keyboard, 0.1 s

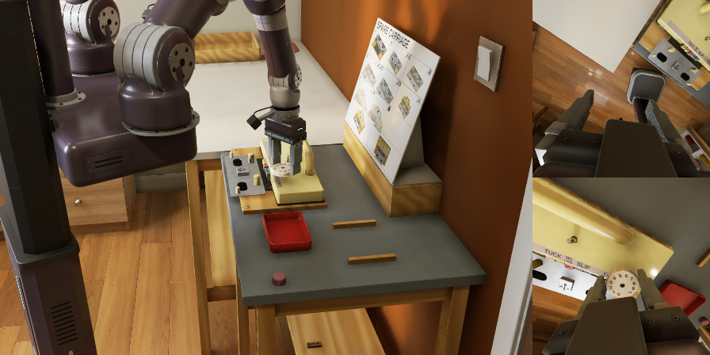R 39 605 1283, 1 100 -1, 69 -1 -72, 57. L -233 408 1529, 0 100 0, 52 0 -85, 94. Base. Camera 688, -1 45 90, 100 1 0

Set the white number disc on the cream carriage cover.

R> d3 r3 w19 e7 x8
